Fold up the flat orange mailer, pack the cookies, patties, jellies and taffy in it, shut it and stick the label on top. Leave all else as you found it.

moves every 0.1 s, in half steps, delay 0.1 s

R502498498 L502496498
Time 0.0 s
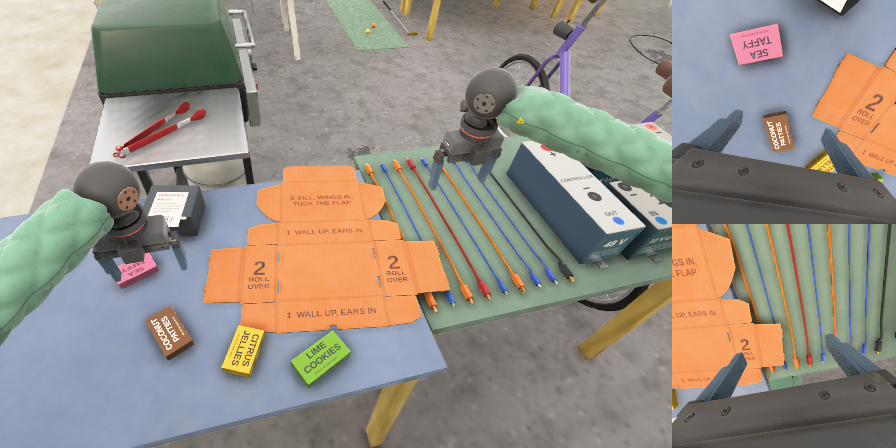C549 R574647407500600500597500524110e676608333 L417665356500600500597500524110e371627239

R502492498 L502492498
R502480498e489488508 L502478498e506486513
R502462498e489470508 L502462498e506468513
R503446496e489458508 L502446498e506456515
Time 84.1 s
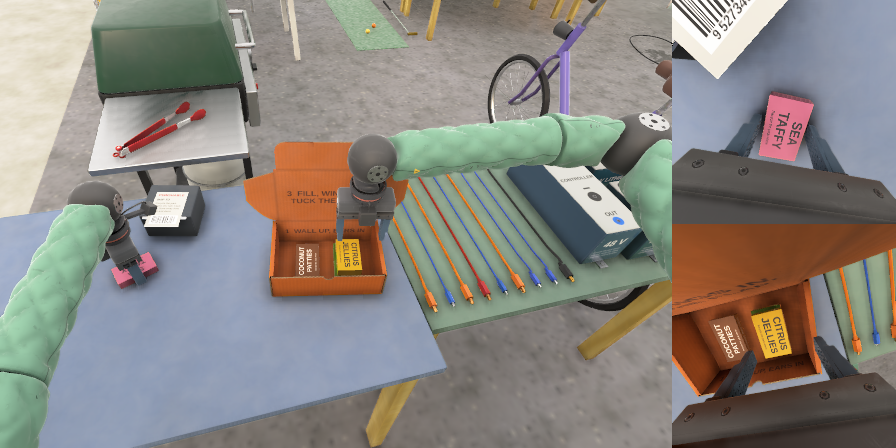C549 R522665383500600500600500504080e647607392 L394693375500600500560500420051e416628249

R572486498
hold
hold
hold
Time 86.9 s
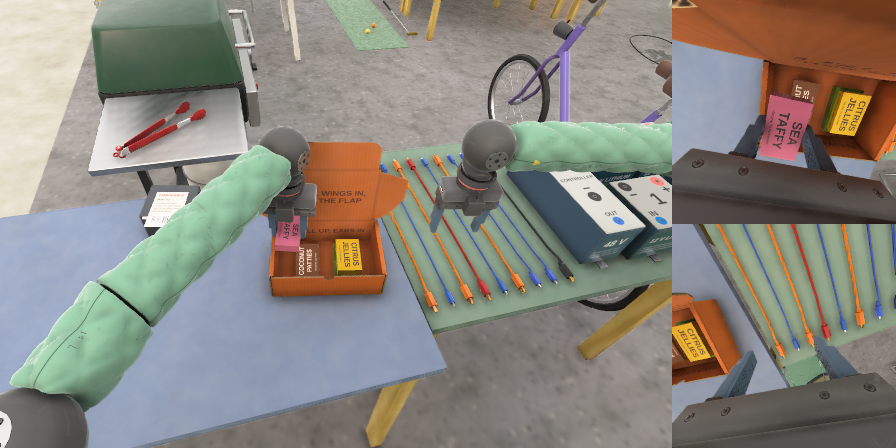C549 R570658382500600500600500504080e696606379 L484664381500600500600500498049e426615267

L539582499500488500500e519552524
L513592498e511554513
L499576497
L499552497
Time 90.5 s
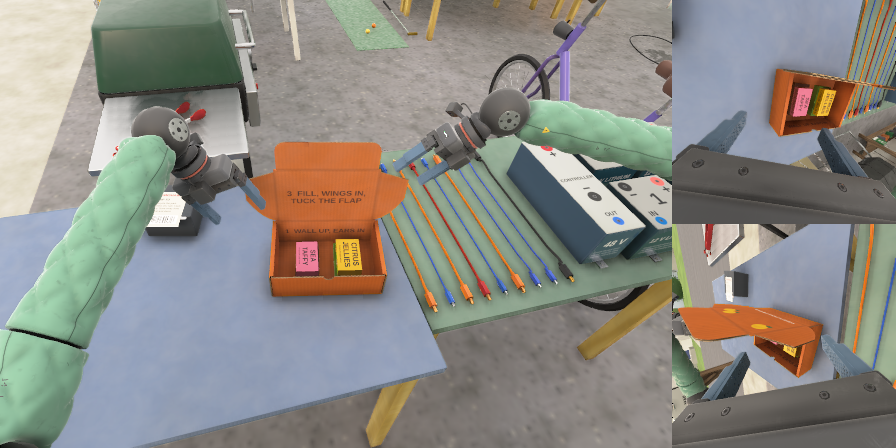C549 R545640405430571496564566538100e705616375 L457650384548587504588452496100e419624257

L504466548516522475500
L509468550518522476500
L512470550517520477500
L510472544516518479500
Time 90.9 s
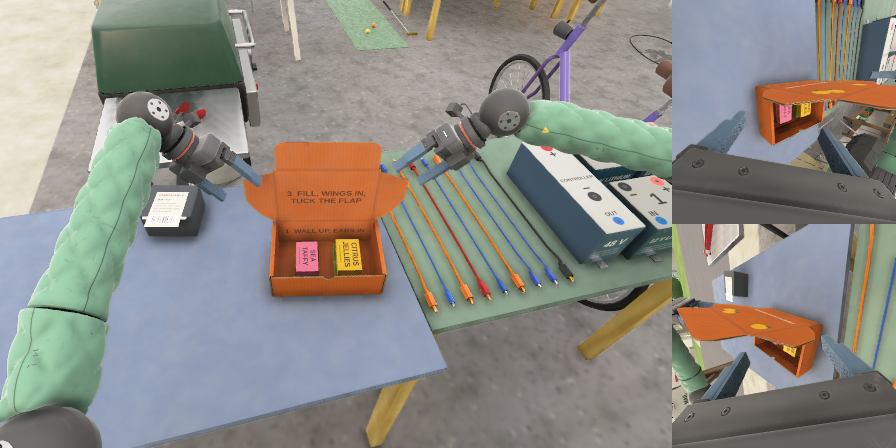C549 R544640405430571496564566538100e705617375 L458643395564577505575438477100e425627266

L506480526510512485500
L503490511
hold
L500494496500500500500
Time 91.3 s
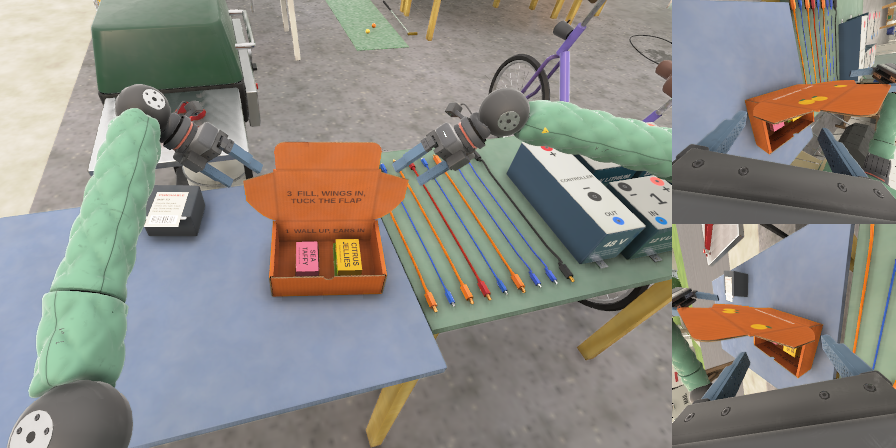C549 R544640405430571496564566538100e705617375 L459640400571571504568434468100e431628273

hold
hold
R472498496502498501500e467500518 L527498501502502501500
R447496496e445494529 L553496504
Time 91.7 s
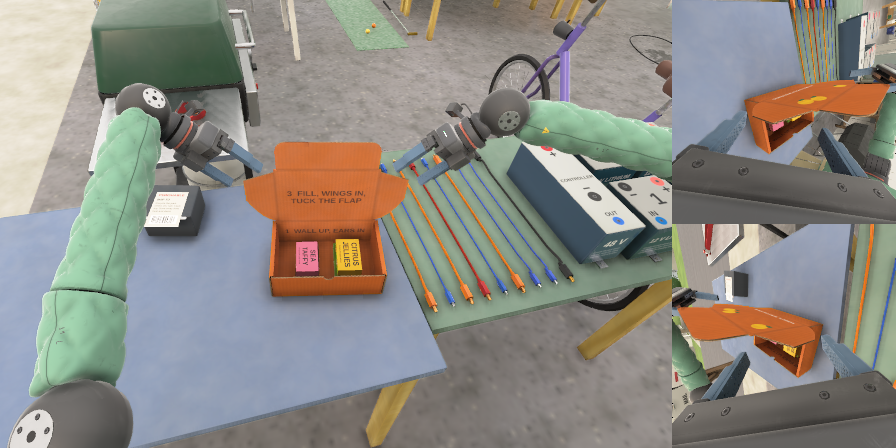C549 R544640405429571496564566538100e705617375 L459640400571571504568434468100e431628274

R444496494496506500500e443496530 L558496502496498500500
R458496493487514500500 L544498499489490499500
R478494490479520500500 L526494494483482498500
R492494489478524499500 L513494489478476499500
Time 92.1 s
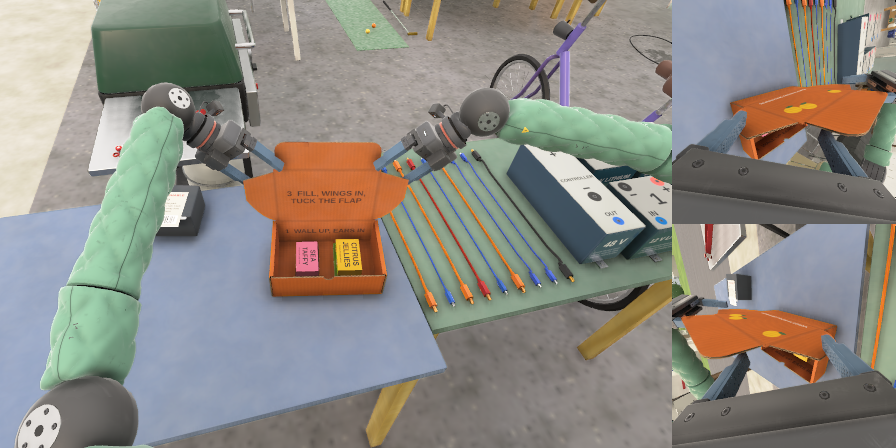C549 R534640404429571496566568531100e697615379 L470640401571571503569432474100e432628275

R497496485476526498500 L506494485473472499500
R492496482473526499500 L508496481473472499500
R485498478473526499500 L513498480474474497500e498496499
R478498477473526499500 L520498479474474497500
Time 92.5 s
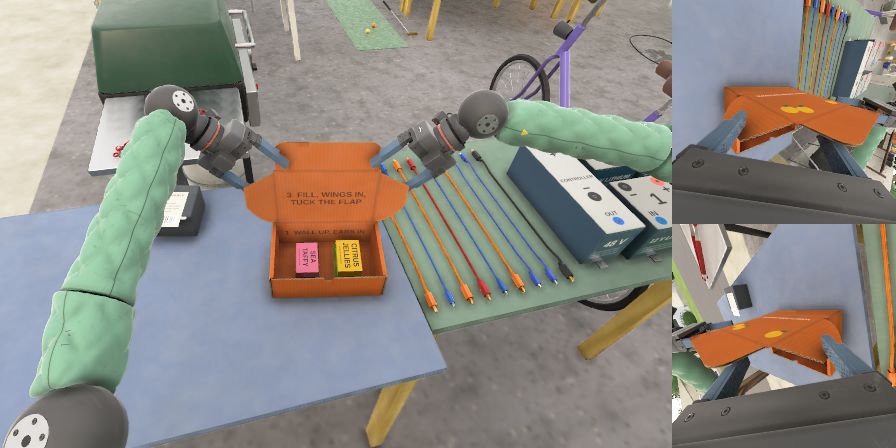C549 R533640401429570496570571505100e696615379 L471640398570571504571430501100e430628272

R468500476475526500500 L533498482474474497500
R458500477476524498500 L544500483474474497500
R451498482485516499500e442494523 L552500488482482499500
R449498488491508500500e445496522 L551498494491492500500
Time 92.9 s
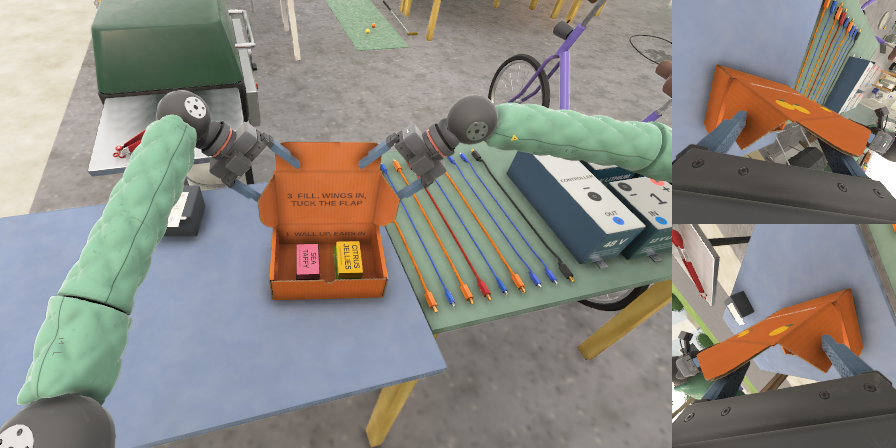C549 R526640398430571496570569482100e691614382 L478640395570571504568431525100e428627269

R463496493e459500516 L539498496496496498500
R482496495499502502500 L517496498
hold
R497496496 L504496497
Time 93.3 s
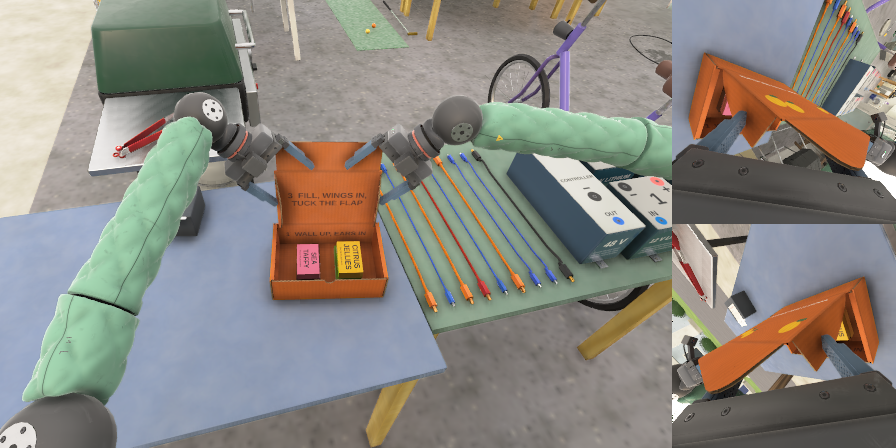C549 R520640397430571497570568478101e684612384 L484641395570571504567432529100e428627270

hold
hold
R515472497 L485472494
R529448497499500502500 L470448493
R531430501498502504500 L471428495497498496500e510468515
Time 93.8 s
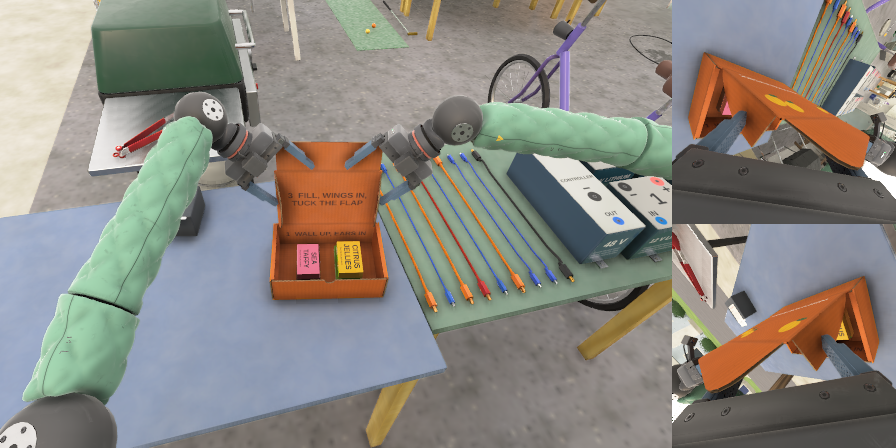C549 R521639397430571496570568478100e685612384 L484640395570571503567432529100e428627270

R516430504497504505500 L485432503497496494500
R492448514497502505500 L505448516498498495500
R474468522500500504500 L518470526500500496500
R474488518 L518488521
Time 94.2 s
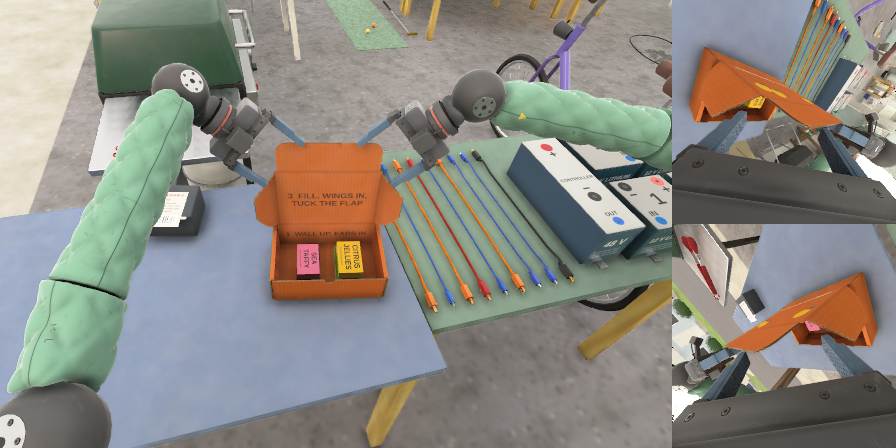C549 R525626398427569497567570475100e688609383 L480627396572569504565430531100e429620272

R487494507 L510492508
R498494499 L502494496
L501492494
hold
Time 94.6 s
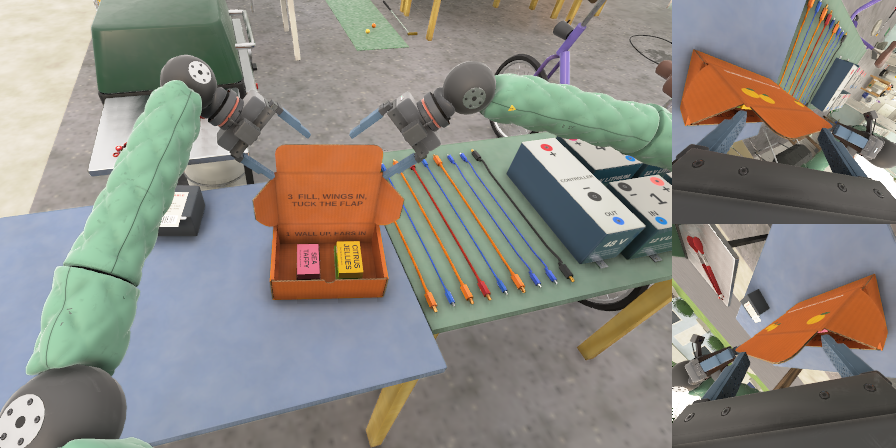C549 R521625401427568496567570476100e685609384 L483625399573568503564430531100e431620275

hold
R499498497
hold
R495502493502498501500 L506502494503502499500
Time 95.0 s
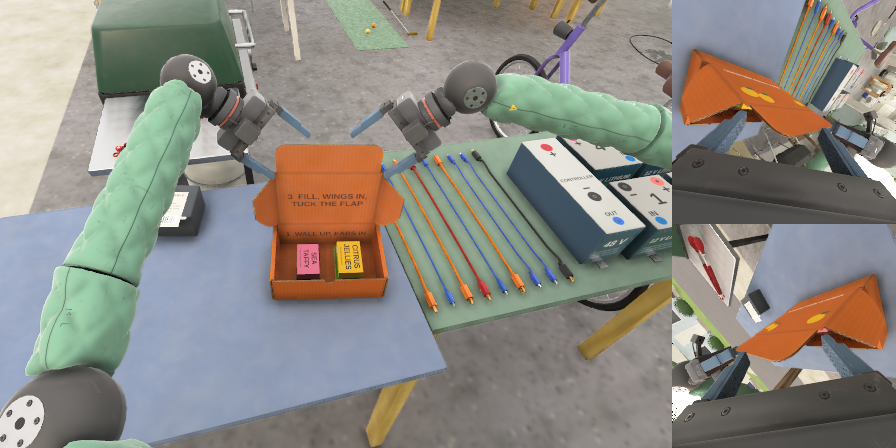C549 R522625401427568497567571476100e685609384 L483625399573568504564430531100e431620275

R486510488504494500500 L516510491507506499500
R483516489507492499500e479508509 L518516492509508500500
R489516494509492500500e483506507 L512516495508508502500
R497510494513490500500 L504510493511510501500
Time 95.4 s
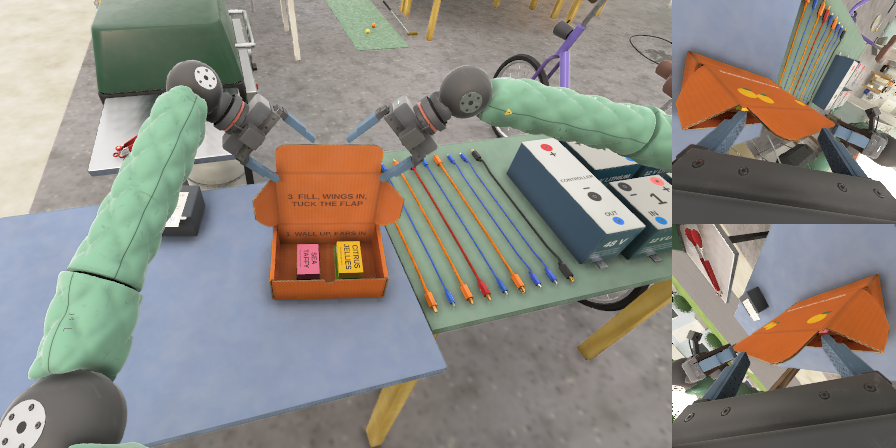C549 R519627400427568496567571480100e683609384 L485627399573568504565429526100e431622274

R501506485521482500500 L501508485520518502500
R501510478523478499500 L502510476524524502500
R502514471523478499497 L500516470524524502500e495522493
R502526467518484501490 L500526466517516502500
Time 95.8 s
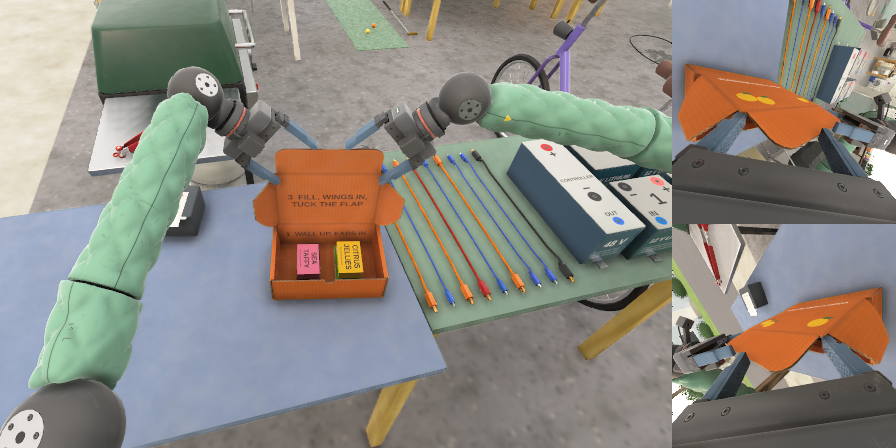C549 R519629397426568496568574497100e684610384 L486629396574568504567426509101e430625273

R502538462507492499490 L501540462
R503554465495504493508 L501550464495496504500
R502550471485514490500 L500546470485486507500
R503548474482520483500 L499548472479478514500
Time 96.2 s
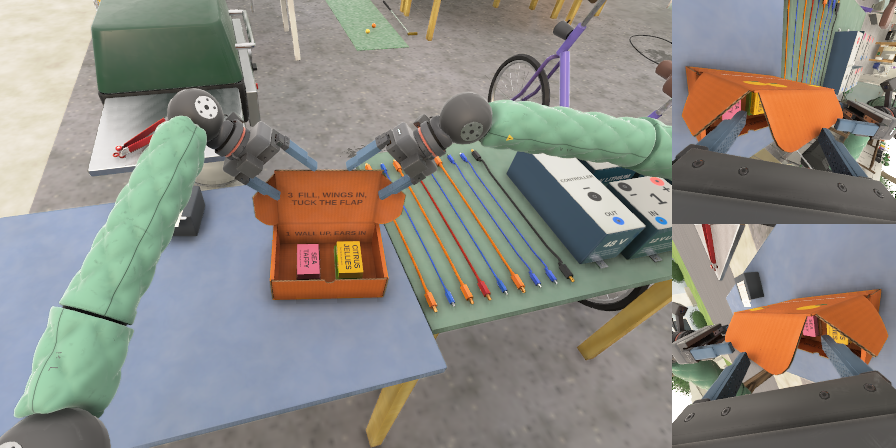C549 R520635391427568496568574505100e685612384 L486635389573568504568427501100e426630266

R505548478481522476500e468492512 L498550478477478522500e493486492
R503546486483522473500e458486514 L496548486478478527500
R502544496484522471500 L497544496482478529500
R500538504484522471500 L497540505482476529500
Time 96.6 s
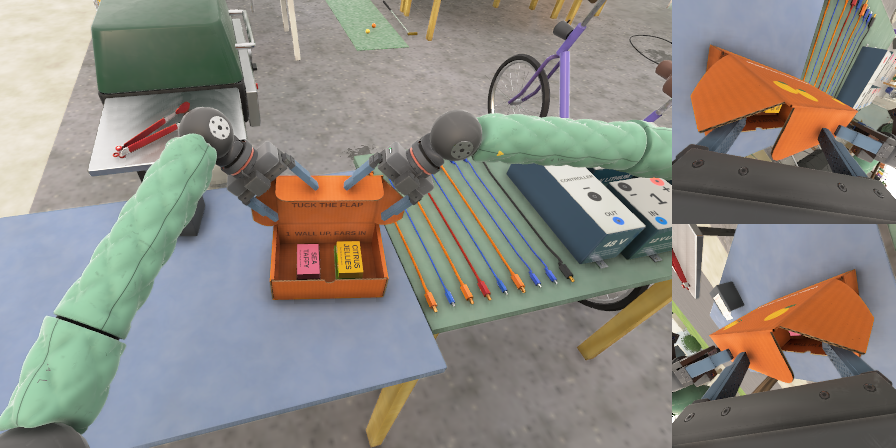C549 R521645387436577497576563485100e682611385 L486645386564577503575437521100e423628263

R499530511483526473500 L500532509482474524500
R498512504
R500488491504496505500 L499490493502504496500
R505472482515480518500 L496472482513520484500
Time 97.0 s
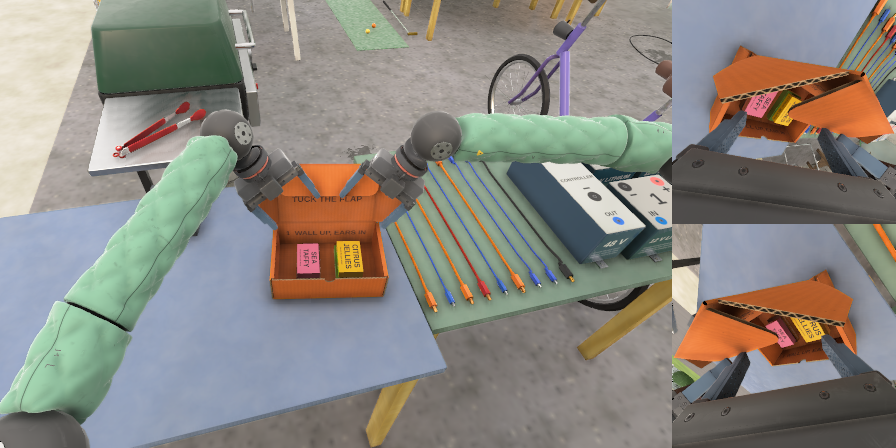C549 R521652389449586497582547467100e675609387 L486652387551586503579452540100e424623264

R511468479518474521500 L490470476519526481500
R519470478519472519500 L484470475523528483500
R524470477522472519500 L475470475523528483500
R536468483521474516500 L462468482522526485500
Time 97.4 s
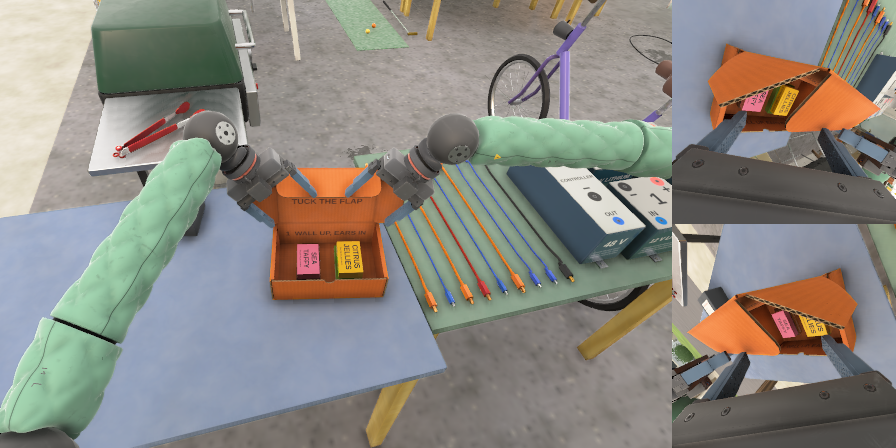C549 R523647385439579497579560487100e682611385 L484647384561579504577440520100e422628260

R549462497515480515500 L447462492517522486500e502508501
R560460515509488512500e563504473 L439460508511512488500e507494515
R563460530501496510500e561502472 L435460524502502492500
R552468531497502505500 L445470525498498495500
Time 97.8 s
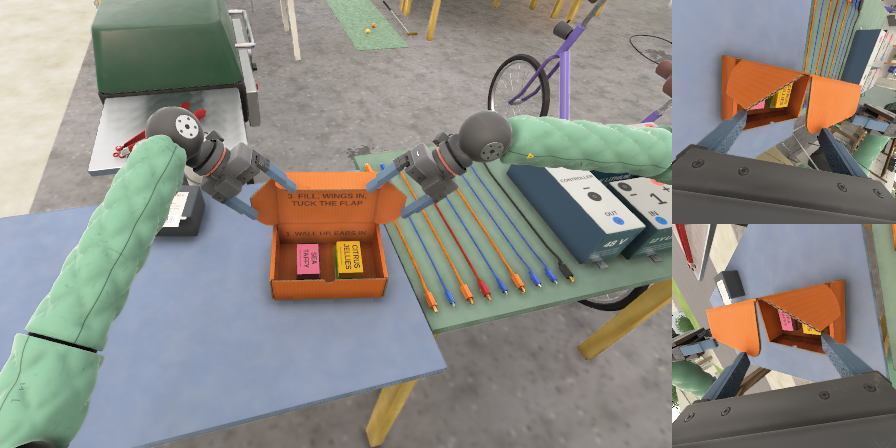C549 R534639386430572497572570506100e700612377 L472639383569572504572430501100e421628259

R527484517 L470482513
R507494504 L487494502498498499500
hold
R499496497 L499496497
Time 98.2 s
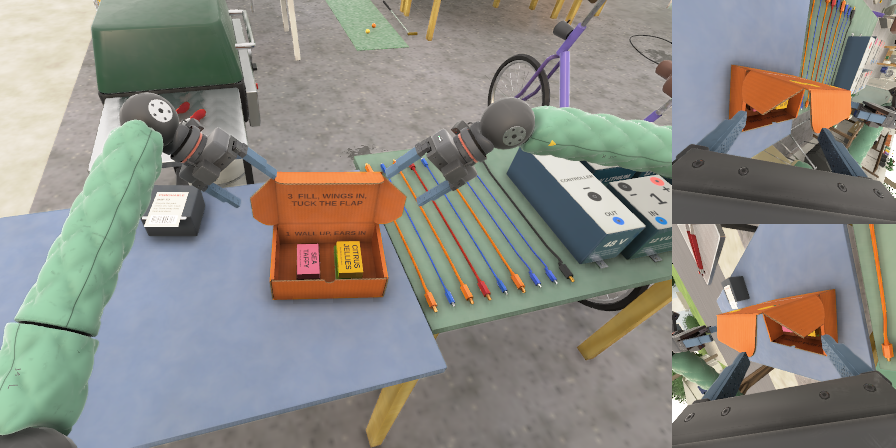C549 R539636390429571497571571504100e703612376 L467636386571571503571429503100e422627261

hold
hold
hold
R484496500500500500510 L514496503500500500510
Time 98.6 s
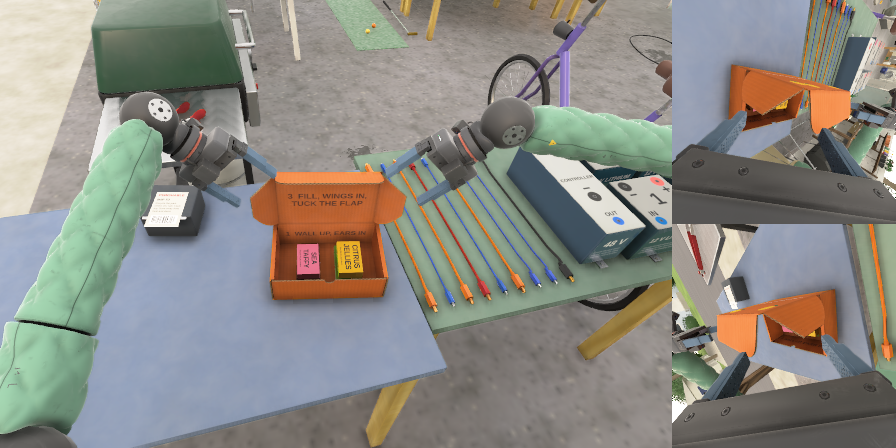C549 R540636390429571497571571504100e703612376 L467636386571571503571429503100e422626261

R469494503 L529494505
R462496498 L538496500
R466496488 L535498490
R469496478 L535496482
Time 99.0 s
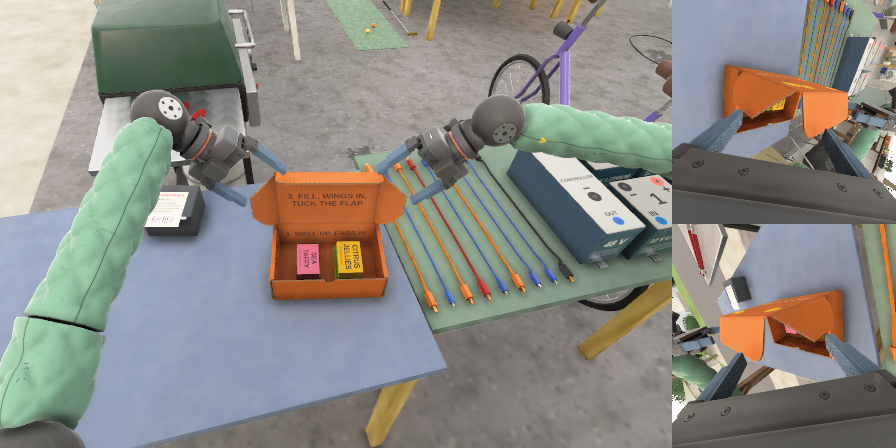C549 R535636391429571496571571504110e698612378 L471636387571571503571429504110e423627262

R469494478 L532494483
R462496491497502501500 L536496497
R455500507496504500500e449500522 L542500511496496498500
R455506523487512500500e447500521 L542506527488486498500
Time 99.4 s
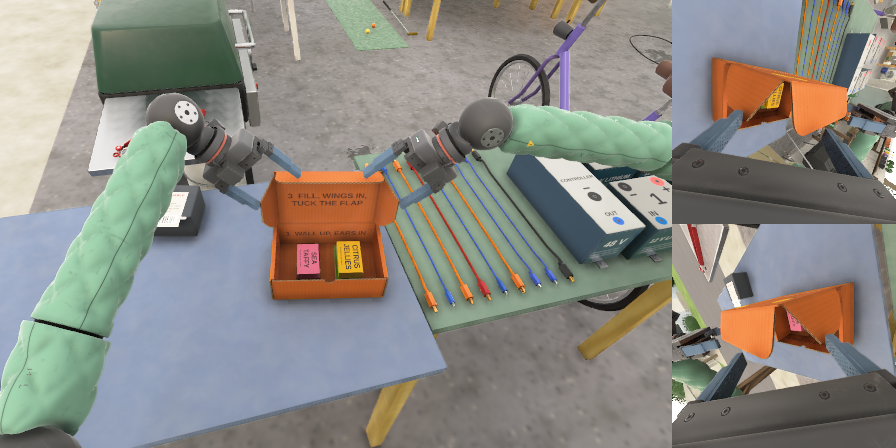C549 R528636388429571496571571503110e692612381 L478636385570571503571430503110e423628262

R463506530478522499500e454504518 L535508533478478499500
R477506526473528499500e466506513 L520508527473474499500
R493510517473528499500e483504507 L507508517473472499500
R501512514473530499500e494510503 L495512513471470498500
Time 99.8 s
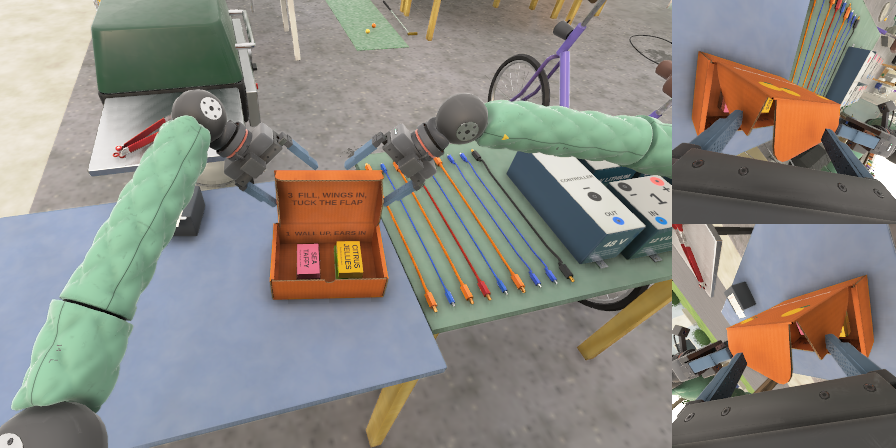C549 R520638393430571496571569484110e684611384 L485638392570571503569431522110e427627268

R504512514473530499500e496514503 L493512512474470497500
R506516515473528499500e496514503 L492518514474470497500e514498521
R507520513473526499500e499512502 L492520514474472497500e515500519
R503530506481520501500 L496530507480482498500e515506519
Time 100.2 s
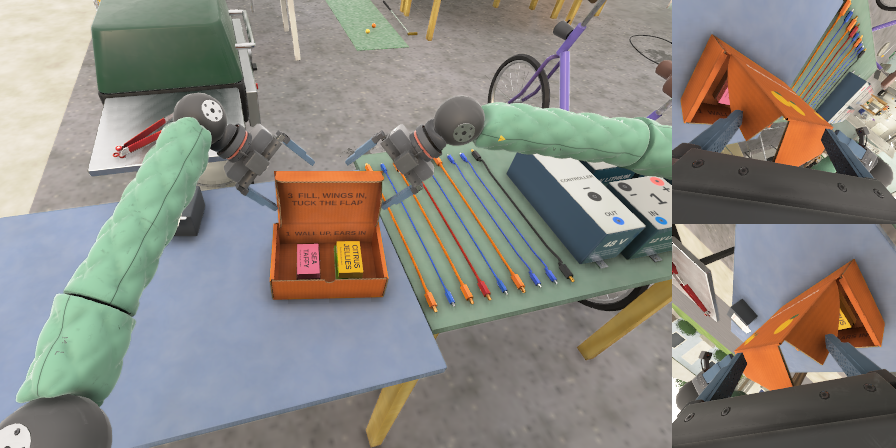C549 R521641397430571496565562457110e685612384 L484641395570571504560437549110e427625269

R502538501488512500500 L497538501489488499500e510518515
R499530497496506500500 L499528497496494500500e509518512
R498512499 L499512497e511518513
R499500497 Le512508516
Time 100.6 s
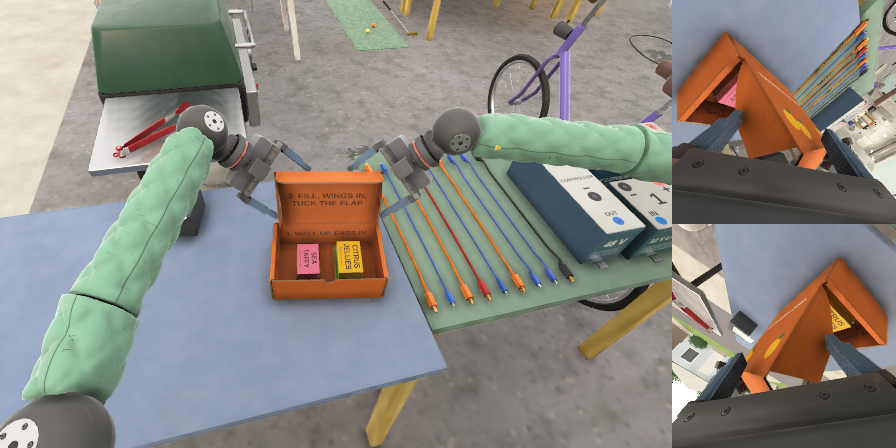C549 R522648398429571496560557444110e686614383 L483648396571571503554443561110e428627269

hold
hold
hold
R493500483511490501500 L502502483510510499500
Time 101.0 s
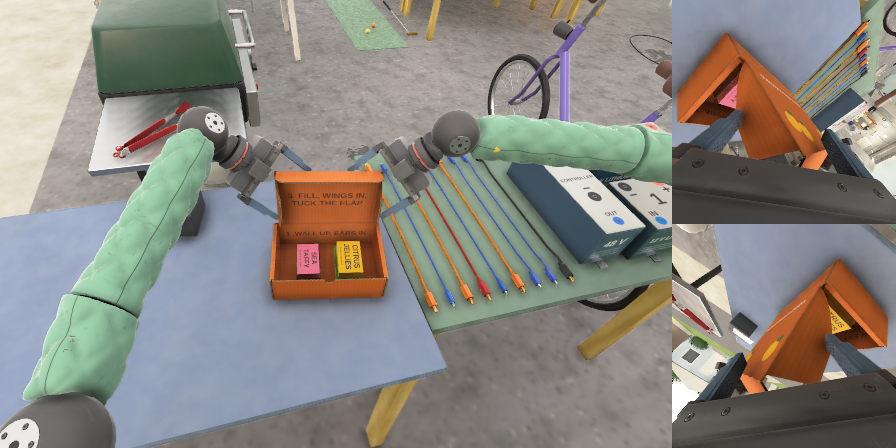C549 R522648398429571496560557444110e686614383 L483648396570571503555443561110e428627270

R490504467520482502500 L506506469521520500500
R491508458524476502500 L508510461525524500500
R492510457527476501500 L509510459525524500500
R494516456527476501500 L510516457525524500500
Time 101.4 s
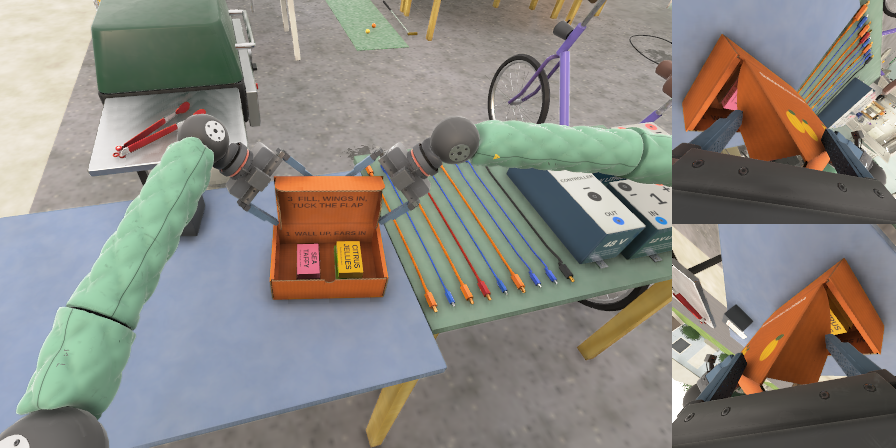C549 R521650393429571496565563457110e686615384 L484650392571571503561437548110e425630266

R494522453524474502500 L509522455524526502500
R495526454524474502500 L508524456524526502500
R498528458524476502500 L507526458525526500500
R507528463522478501500 L496528461523522499500e490528476
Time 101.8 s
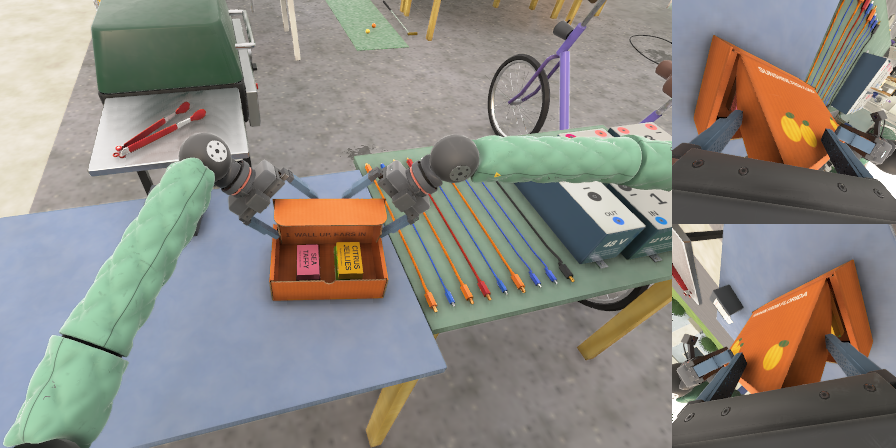C549 R520654385429570497570569482110e685616384 L486654383570571503568431525110e422636259

R518528467521480500500e508508498 L482528465521520500500e492528477
R537524474513486500500 L464526474513514500500e494524481
R546524482507492499500 L455524478507508499500e497524485
R538530477 L467530473e494522481
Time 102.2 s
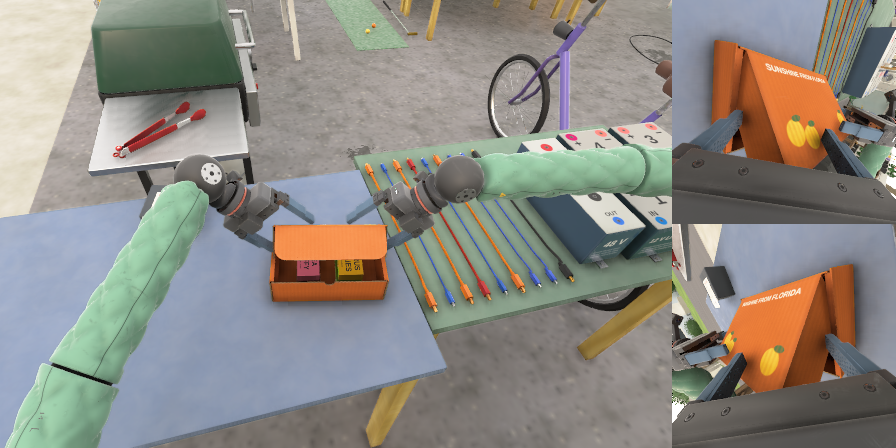C549 R525661378429570497570571501110e692618381 L482661377571570503570429504110e418642251

R517534468 L484536466502502501500
R502524471 L495526472
R499510486 L497512485
hold
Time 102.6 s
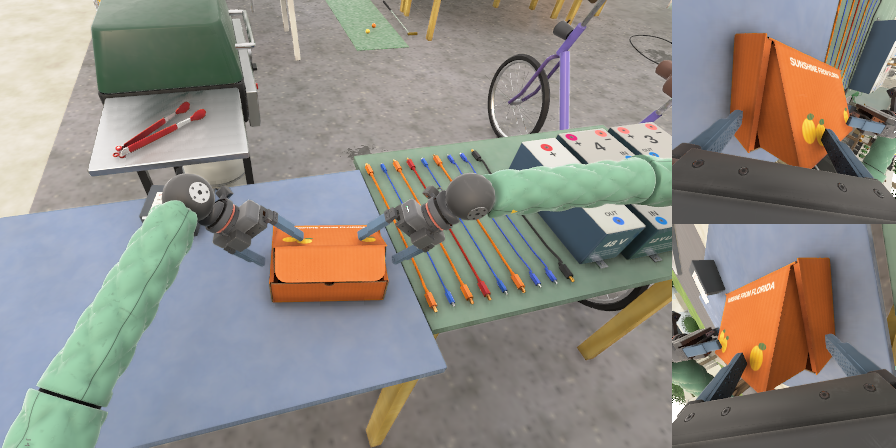C549 R529667374429571497571571503110e693620381 L479667372571570503570429503110e417645246

hold
hold
hold
R498498499502500501500 L490468492500500516500
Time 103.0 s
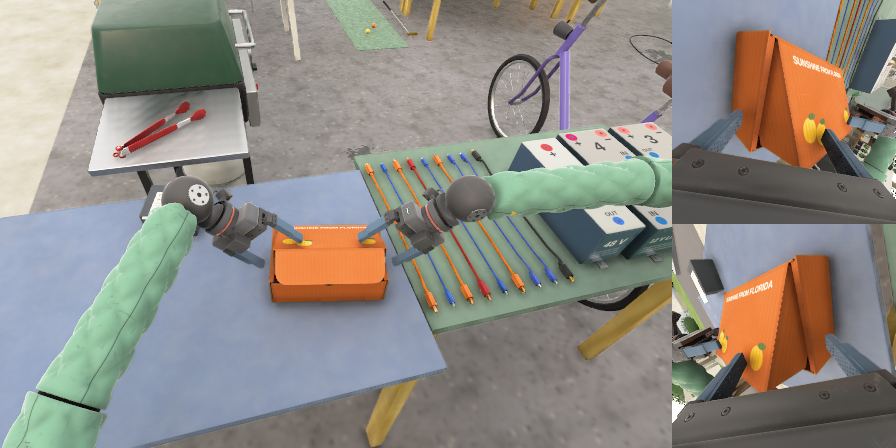C549 R529667374429571497571571502110e694620380 L478667372571570503570429503110e416645246

R498500499 L483440486498500533500
R499500497 L488430475499500540500
L502448467499500540500
L510462460499500540500e495436502
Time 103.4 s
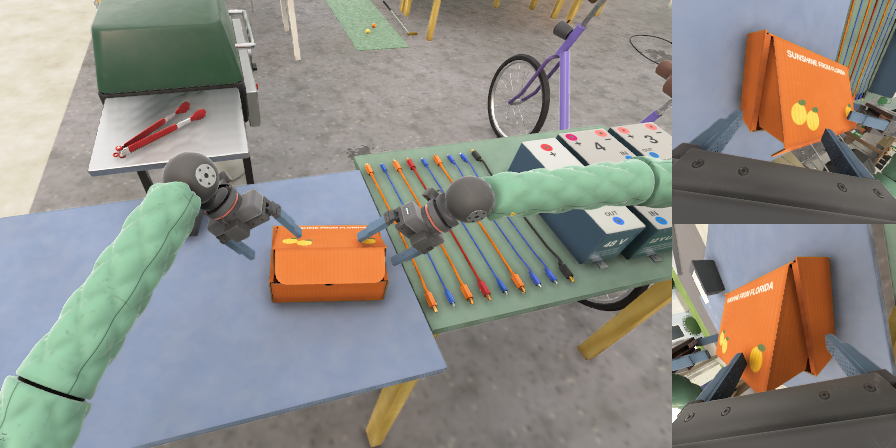C549 R529667374429570497570571503110e694621380 L476657368554584503584446504110e415634246

L518470455499502540500e496434503
L523474453499502540500e500444504
L530480453499500540500e505454512
L547498455498500538500e512462525
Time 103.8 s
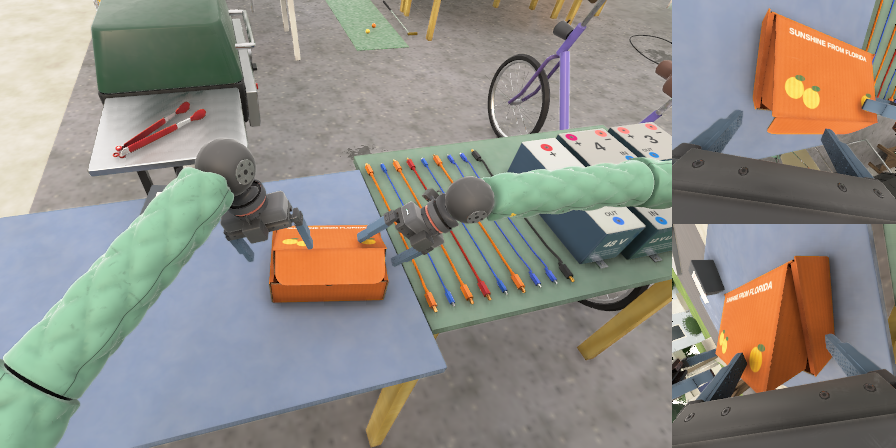C549 R529667374429570497570571503110e694621380 L480652360528596502596472504110e413621245

L564524458497500535500e516478534
L573540467499500531500e524486547
L572550478500500525500
L543548501500500513500
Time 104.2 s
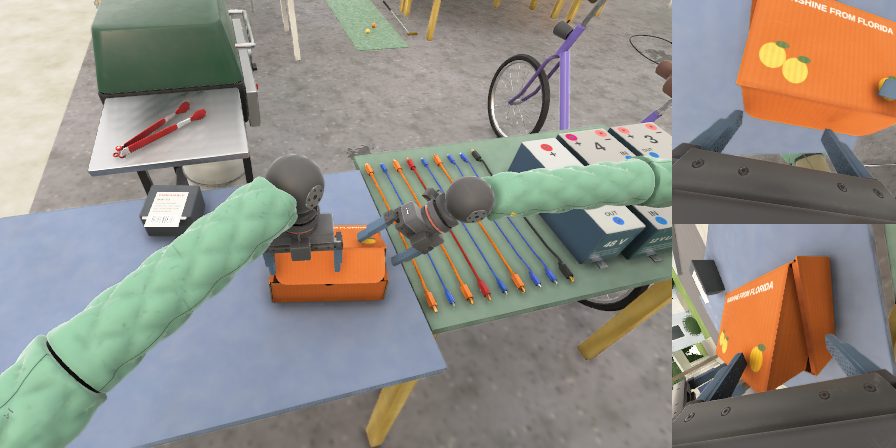C549 R529668374429570497570571503110e693620381 L494658353504600501600496504110e416613250

L514532524
L498524538
L498518538
R500504491 L499518522500500500500
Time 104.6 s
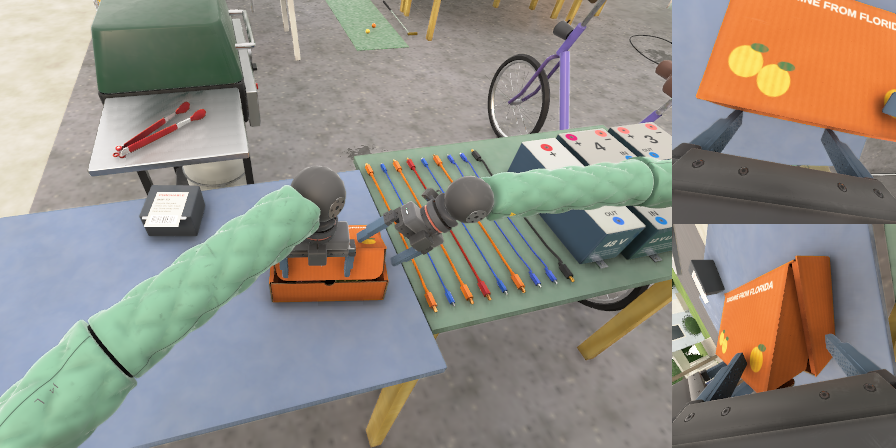C549 R528667374429570497570571503110e693621381 L497665358500600500600500504110e419616257

R501512485 L500520500
R501518482 L501520489
R500520484 L500520488
R499522486 L499516490
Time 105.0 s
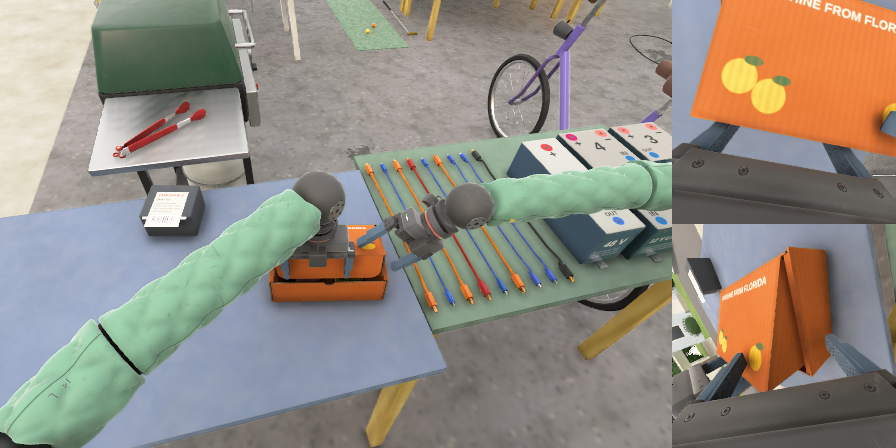C549 R529670372429570497570571503110e693622381 L497669359500600500600500504110e420618259

R500520488 L499512493
R500512491 L500506496
hold
hold
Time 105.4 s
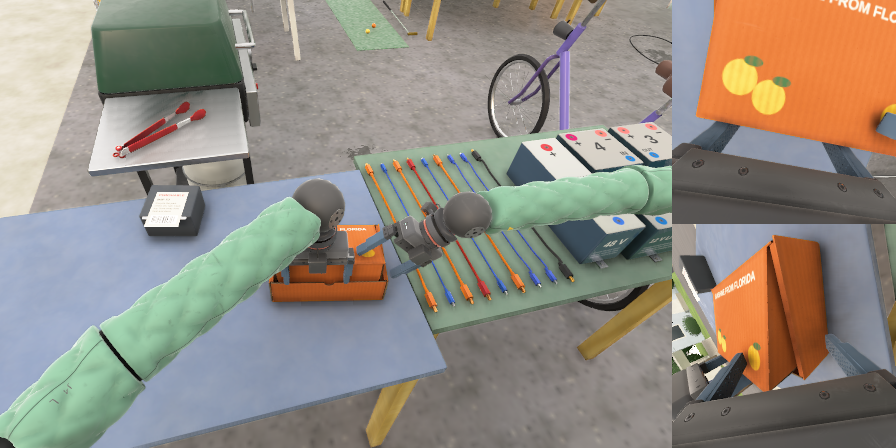C549 R529674370429570497570571503110e693624381 L497672358500600500600500504110e420620258

hold
R505504496501500485500 L475466475e488486480
R508512493502500471500 L448440458
R508514489503498465500 L418438478
R508516489503498465500 L406460513
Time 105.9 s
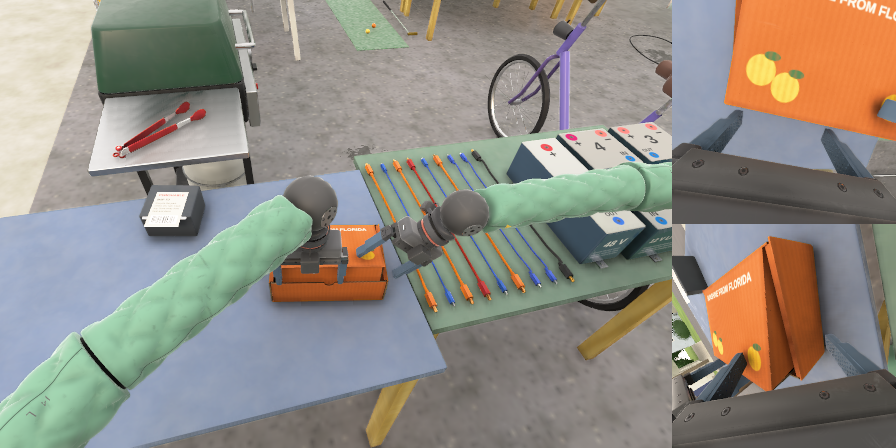C549 R530675370436576497576564503110e690622382 L492666354500600500600500504110e416617252

R508518493500500466500e442478523 L399470538501502503500e496488491
R506520497501500469500 L399474543503508504500e499486497
R504518497502500480500 L406480538509516509500e496490491
R502516496 L415486531513524514500
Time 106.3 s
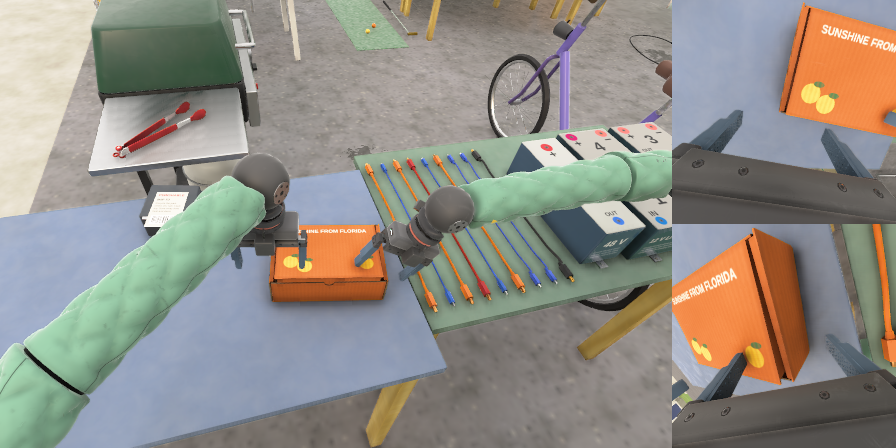C549 R531679369455589498589545504110e681617385 L472660360499600501600501502110e414613247

R500510496 L428490523517530519500
R500500496 L443496517517532519500
R500468496500500496500 L448498515517532519500
R500436496499500493500 L451498514515532518500
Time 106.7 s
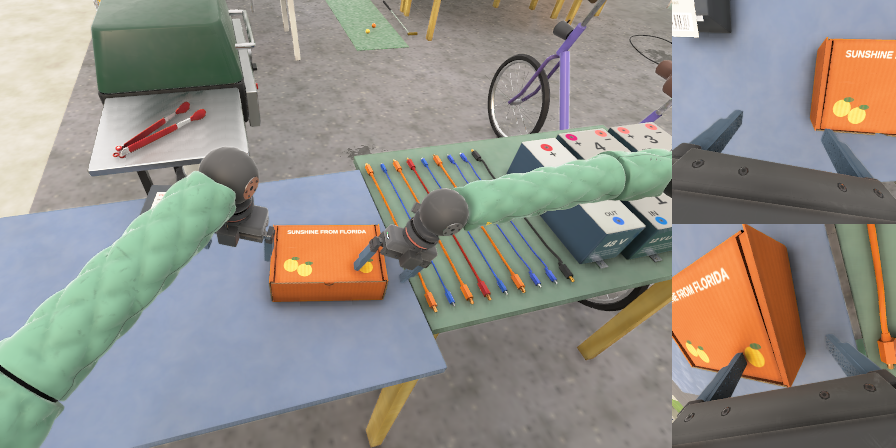C549 R532681369457590499590543504110e679617386 L457658365490599512598512483110e412612242

R500418496501500485500 L452498513515532518500
R502420496502500476500 L454496514517532519500
R502428496502498471500e443446512 L452496513517530519500e492506477
R503434499501500473500 L453496515516530516500e492506477
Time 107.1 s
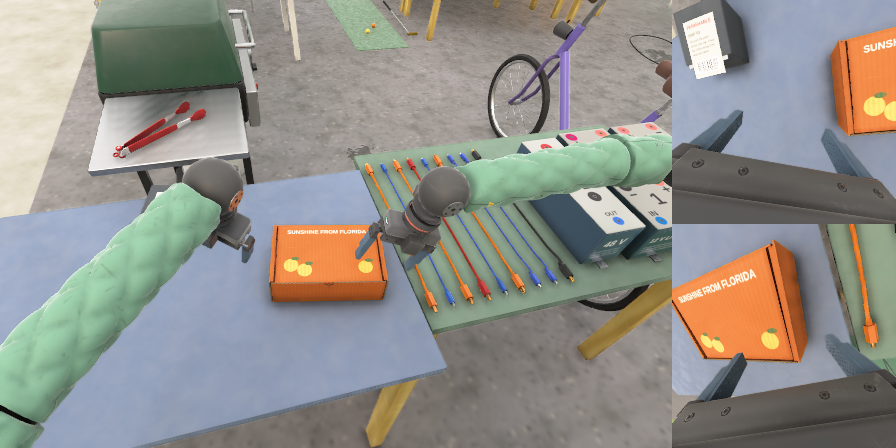C549 R532668369467594499594533504110e675610387 L447658369482595526589527463110e410613237

R503454499501500482500 L455496516516532516500
R501478498500500491500 L458494514516530516500
L476496507509520512500
L492496502
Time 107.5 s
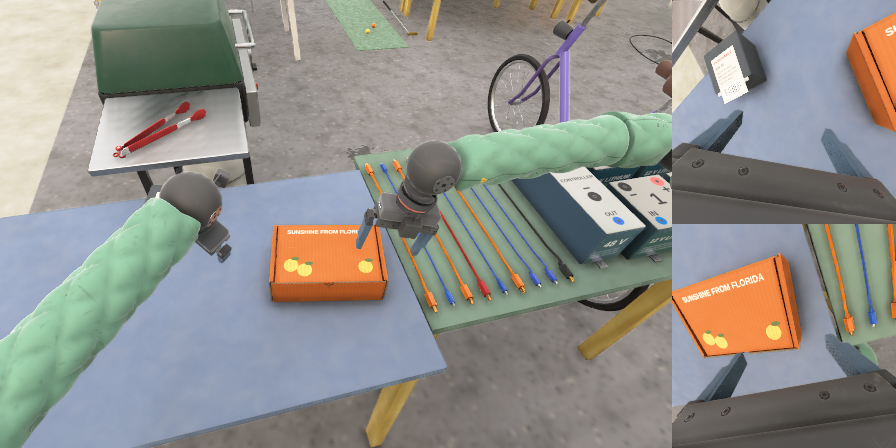C549 R532659369479598499598521504110e669601388 L437658372479589541575542449110e407613230

R503498499 L501498498502500501500
hold
hold
hold
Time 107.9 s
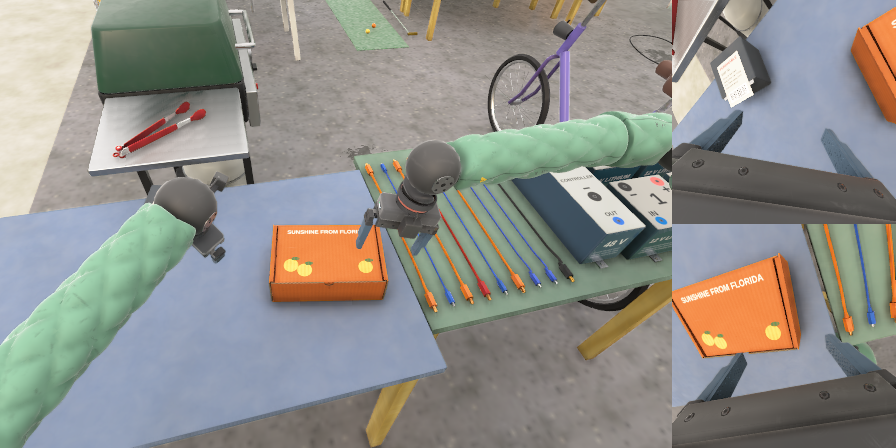C549 R532659369480598499598520504110e668601388 L436658372478587544573545448110e407614228

hold
L503496499
R504498497 L504496500
hold
hold
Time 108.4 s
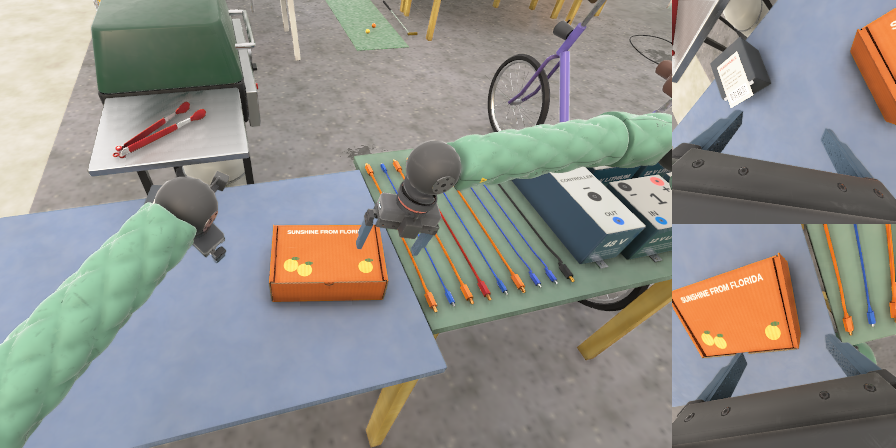C549 R533659369480598499598520504110e669602388 L436658373478587544573545448110e407614229

hold
R498498504498516499460 L482498504506514506460
R498498508496532498460 L465496510513526514460
R498500508497538496460 L455496512515530518460
